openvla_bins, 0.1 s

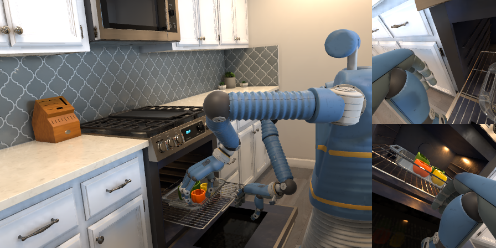R 337 483 1774, -22 85 48, -66 -50 56, 85, tips 26 19 198, 37 130 200, 7 130 200, -22 131 194. L 57 349 1559, -6 94 34, 94 -5 32, 85, tips 26 -19 198, 37 -131 200, 7 -130 199, -22 -131 194. Camera 1284, -7 -98 -20

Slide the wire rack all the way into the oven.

126 127 130 128 128 128 142 128 128 128 128 128 128 128 128 128 128 128 128 128 128 128 128 128 128 142 128 128 128 128 128 128 128 128 128 128 128 128
